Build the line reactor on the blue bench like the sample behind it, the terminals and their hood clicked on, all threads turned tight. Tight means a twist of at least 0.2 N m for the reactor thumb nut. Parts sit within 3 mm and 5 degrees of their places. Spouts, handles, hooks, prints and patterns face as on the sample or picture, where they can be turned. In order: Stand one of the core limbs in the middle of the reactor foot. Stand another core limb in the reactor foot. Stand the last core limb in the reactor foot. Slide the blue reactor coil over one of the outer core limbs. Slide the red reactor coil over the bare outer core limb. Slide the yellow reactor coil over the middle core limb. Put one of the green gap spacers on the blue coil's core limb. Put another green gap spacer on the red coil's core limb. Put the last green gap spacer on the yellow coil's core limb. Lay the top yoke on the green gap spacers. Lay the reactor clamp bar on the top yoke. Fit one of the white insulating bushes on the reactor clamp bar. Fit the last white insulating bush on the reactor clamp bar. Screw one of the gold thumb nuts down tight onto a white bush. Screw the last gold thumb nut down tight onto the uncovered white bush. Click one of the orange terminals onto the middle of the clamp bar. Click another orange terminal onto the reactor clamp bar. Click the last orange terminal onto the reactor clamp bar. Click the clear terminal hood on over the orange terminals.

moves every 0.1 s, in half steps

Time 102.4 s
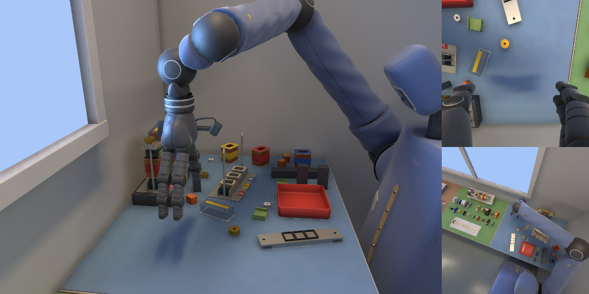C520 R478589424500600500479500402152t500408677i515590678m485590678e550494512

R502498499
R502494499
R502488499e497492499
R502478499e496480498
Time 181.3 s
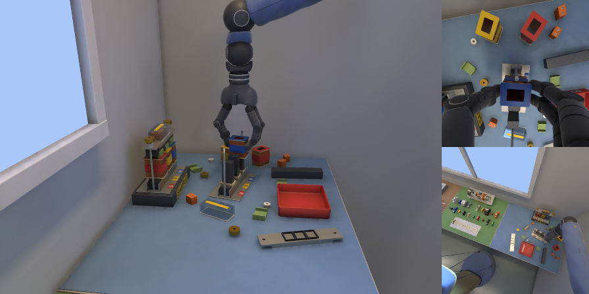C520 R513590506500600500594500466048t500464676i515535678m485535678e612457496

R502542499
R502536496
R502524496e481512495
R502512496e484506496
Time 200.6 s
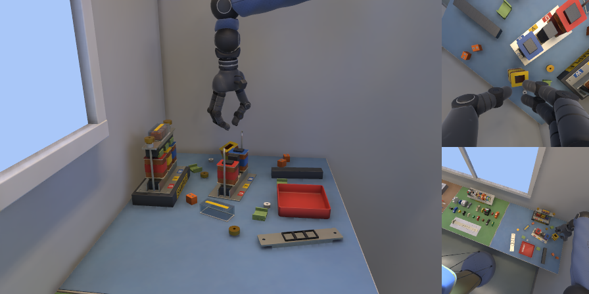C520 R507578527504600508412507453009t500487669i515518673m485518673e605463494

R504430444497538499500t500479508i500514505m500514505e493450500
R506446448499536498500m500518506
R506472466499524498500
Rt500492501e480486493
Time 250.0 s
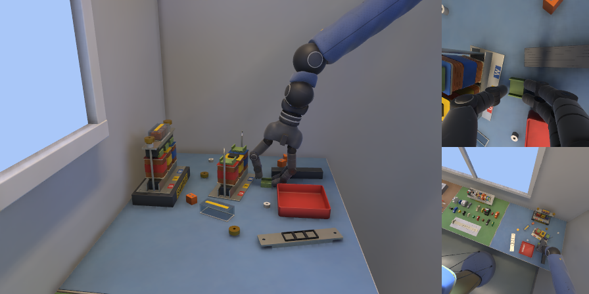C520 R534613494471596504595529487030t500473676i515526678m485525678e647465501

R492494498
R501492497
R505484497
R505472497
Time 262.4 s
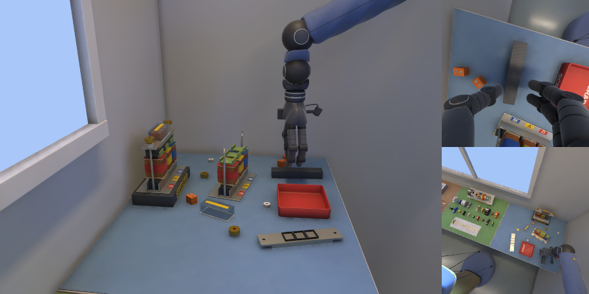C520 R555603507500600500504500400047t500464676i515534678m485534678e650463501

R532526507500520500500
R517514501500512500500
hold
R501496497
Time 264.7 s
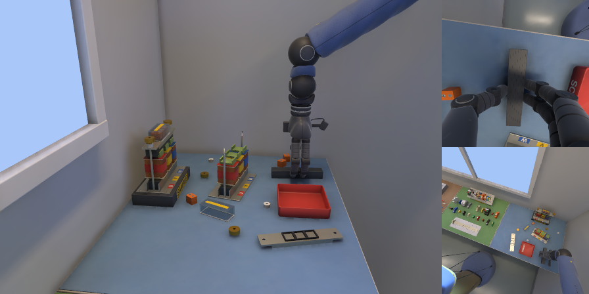C520 R560613508500600500494500400027t500475676i515525677m485525678e649464501

R501496497
Rt500530486i500476491m500476491
hold
hold
Rm500476491
hold
R501494497
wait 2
R490470494502490499500
R477446488502480499500
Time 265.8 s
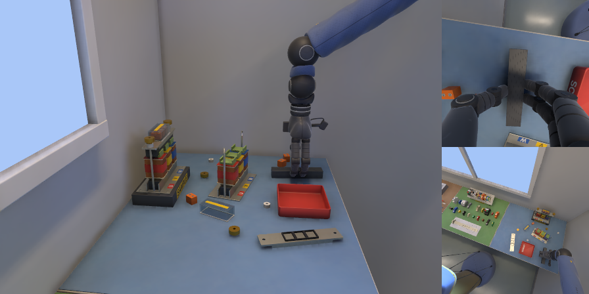C520 R559613508501600500495500400026t500476675i515524677m485524677e648464501

R462432483501472502500
R455424483501466502500
R450426483500464500500
R448432482500464500500
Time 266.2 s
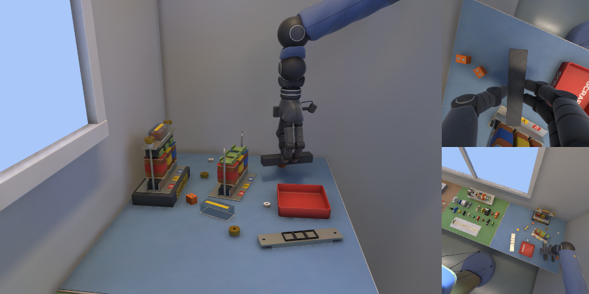C520 R549598505500600500521500402026t500476675i515524677m485524677e646462501

R450436483500464500500
R450436483500464500500
R452440482502462499500e452482498
R452444482502462499500e451478496
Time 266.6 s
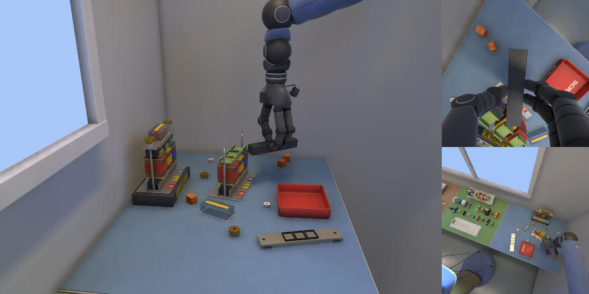C520 R539588503500600500544500410026t500476675i515524677m485524677e638459501

R449452481500464500500
R452462482500464500500
R452468482500464500500
R452470482500464500500
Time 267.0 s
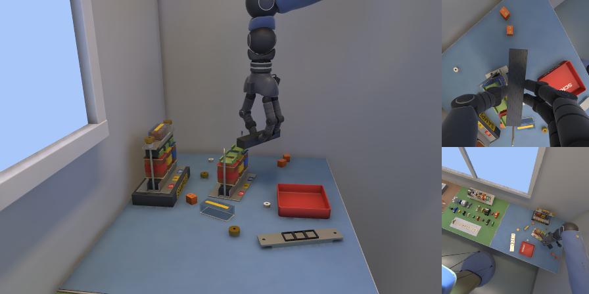C520 R526579499501600500571500429026t500476675i515524677m485524677e628456500

R451468480500464500500
R451468480500464500500
R452470482500464500500
R454472481501466502500
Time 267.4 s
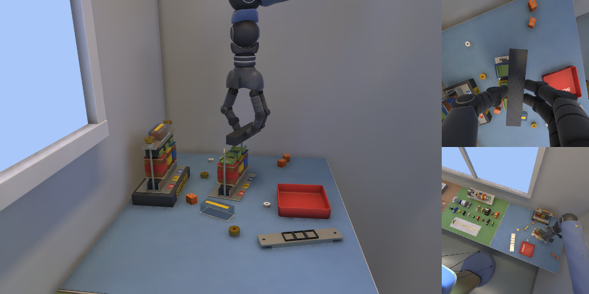C520 R516575496501600500586499449026t500476675i515524677m485524677e617453497

R461480486503472501500e452486486
R473490490502478499500
R486492492500488500500
R500492496
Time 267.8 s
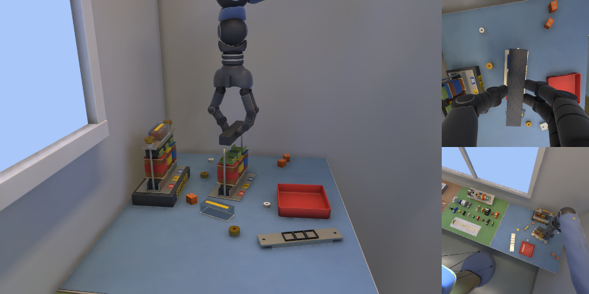C520 R508574494501600501594499467026t500476675i515524677m485524677e610451495

hold
hold
hold
hold
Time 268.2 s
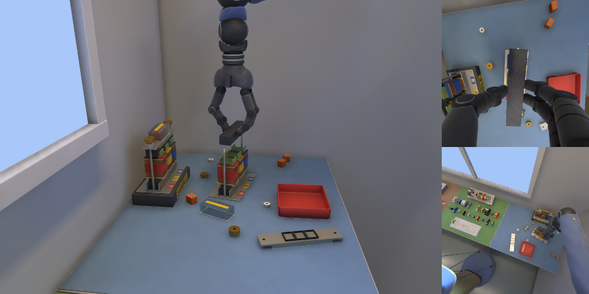C520 R508574494501600500594499467026t500476675i515524677m485524677e611451496

R501494497498500501500
R502500499
R502500499
R502498496
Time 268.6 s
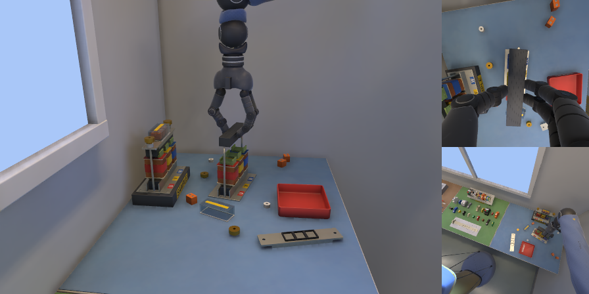C520 R508575494500600500594499467026t500476675i515524677m485524677e611452496

R502498496
R502498496
hold
hold
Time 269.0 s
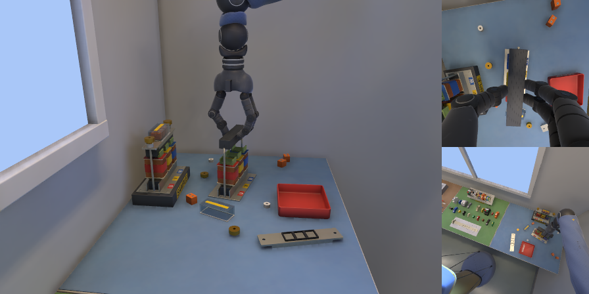C520 R508577494500600500594499467026t500476675i515524677m485524677e610453496

hold
R501504497
R501518497
R502526496
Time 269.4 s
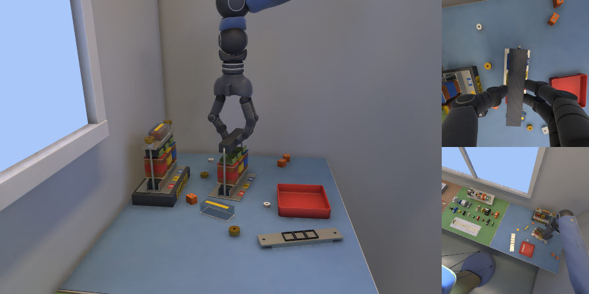C520 R508581494500600500594499467026t500476675i515524677m485524677e609454495

R502526496
R502522496
R503514498
R503506498
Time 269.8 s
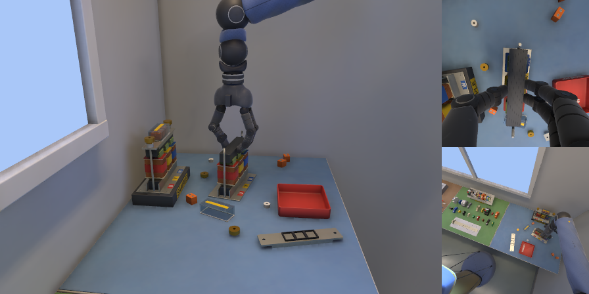C520 R508587494501600500594499467026t500476675i515524677m485524677e608457495

R501498497500500500500
hold
R501492497
hold
R502492496
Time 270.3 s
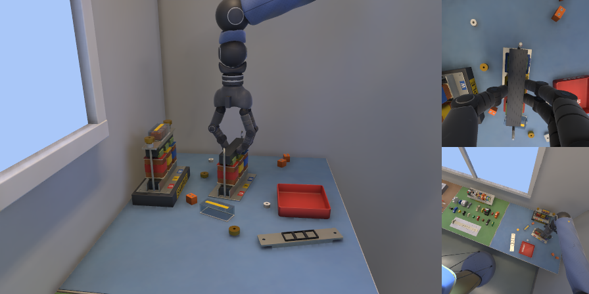C520 R508588494501600499594499467026t500476675i515524677m485524677e608457495

R502498496t500522491i500481493m500481493
R502496496t500508497i500493498m500493498
R502492496t500499500i500501500m500501500
R501492497t500498500i500502500m500502500
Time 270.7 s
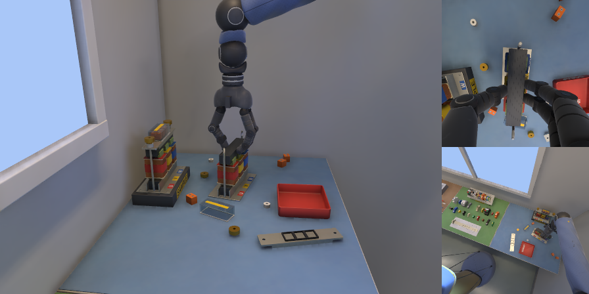C520 R508588494501600499594499467027t500475675i515524677m485524678e607457495

R502488499t500498500i500503500m500503500
R503480498t500497500i500504500m500504500
R504474495500502500500t500488500i500513500m500513500
R508468486500506500500t500487500i500513500m500513500
